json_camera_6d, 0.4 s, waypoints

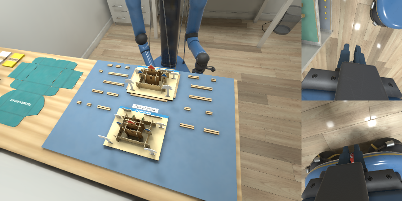R 56 -82 1350, 9 52 85, -94 -24 25, 13. L 345 -142 1060, 9 53 84, 27 -83 49, 15. Base. Camera 1421, -9 -52 -85
{"right": {"position": [0.056, -0.082, 1.350], "rotation": [-0.335, 0.817, -0.469, -0.937, -0.239, 0.253], "gripper": 0.013}, "left": {"position": [0.345, -0.142, 1.060], "rotation": [-0.958, -0.184, 0.221, 0.272, -0.830, 0.488], "gripper": 0.015}, "base": [0.000, 0.000, 0.000]}

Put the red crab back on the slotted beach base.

{"right": {"position": [0.009, -0.134, 1.279], "rotation": [0.090, 0.842, -0.532, -0.991, 0.128, 0.036], "gripper": 0.000}, "left": {"position": [0.345, -0.143, 1.060], "rotation": [-0.958, -0.184, 0.221, 0.272, -0.830, 0.487], "gripper": 0.015}, "base": [0.000, 0.000, 0.000]}
